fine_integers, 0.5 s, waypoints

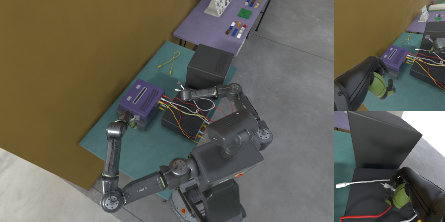R 576 -113 151, 27 4 -96, 15 -99 0, 1, tips 18 35 106, 19 56 108, 7 45 63, -10 42 56, -22 42 51. L 381 337 418, -1 -42 -91, -100 1 0, 11, tips 18 -29 106, 17 -65 107, 6 -43 74, -10 -40 66, -21 -39 60. Base. Camera -155 361 1391, 48 -18 -86, -36 -93 0
57632,-11313,15060,-30850,-2370,-4301,58,1802,3522,10559,1864,5616,10763,666,4543,6292,-967,4215,5624,-2188,4193,5112,38126,33707,41806,19719,-19852,4315,1061,1776,-2873,10640,1748,-6525,10750,625,-4344,7421,-1004,-3992,6594,-2094,-3876,5988,0,0,0

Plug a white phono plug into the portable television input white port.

47917,-24587,19362,-31289,-3351,-4190,0,1963,5154,9583,2222,3953,9693,668,4463,6358,-974,4228,5596,-2126,4117,5086,38092,33637,41840,19724,-19854,4311,1068,1770,-2879,10616,1765,-6540,10725,623,-4357,7445,-1016,-4028,6536,-2101,-3921,5961,9,5,-2
